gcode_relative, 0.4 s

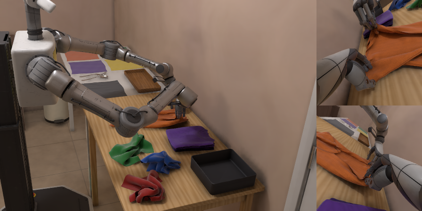R 726 -75 856, 4 20 -98, 20 96 21, 0, tips 18 46 132, 25 62 135, 6 62 135, -11 57 132. L 771 124 797, 1 -2 -100, -41 91 -2, 34, tips 14 -25 134, 25 -76 135, 6 -75 135, -11 -76 132. Base. Camera 145 -1669 1747, 25 86 -44, 96 -26 4

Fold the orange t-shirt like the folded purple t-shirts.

T2 G91 G1 X1.1 Y-2.7 Z-0.6 A0.0 B0.0 C0.0 S8.0
T2 M100 (thumb) 1.8 -17.5 -4.4
T2 M100 (index) -1.2 9.0 -2.2
T2 M100 (middle) 0.0 4.7 -1.1
T2 M100 (ring) 0.0 5.1 0.0
